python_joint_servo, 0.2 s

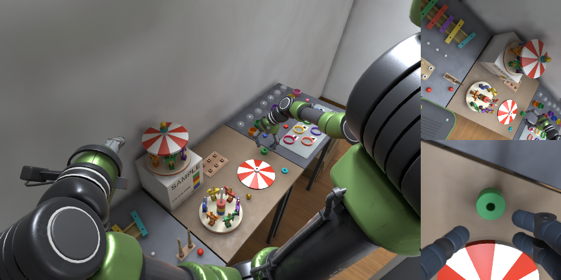R joints 25 10 61 41 -53 110, 508 -353 62, -4 5 -100, -90 -43 1, 39, tips 0 -29 146, 12 28 147, -12 27 147. L joints 51 12 135 86 -107 130, 438 367 562, 52 -27 -81, 44 -73 52, 126, tips 0 75 145, 12 -74 147, -12 -74 147. Torso joints 808. Base. Camera 123 457 934, 48 -53 -70, -75 -67 0
right.servo_j([0.439, 0.167, 1.063, 0.708, -0.925, 1.927])
right.gripper.move(0.039)
right.move_thumb(0.000, -0.029, 0.146)
right.move_index(0.012, 0.028, 0.147)
right.move_middle(-0.012, 0.027, 0.147)
left.servo_j([0.893, 0.206, 2.358, 1.500, -1.870, 2.263])
left.gripper.move(0.126)
left.move_thumb(0.000, 0.075, 0.145)
left.move_index(0.012, -0.074, 0.147)
left.move_middle(-0.012, -0.074, 0.147)
torso.move(0.808)
base.move(0.000, 0.000, 0.000)

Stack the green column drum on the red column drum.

right.servo_j([0.444, 0.158, 1.052, 0.719, -0.850, 1.878])
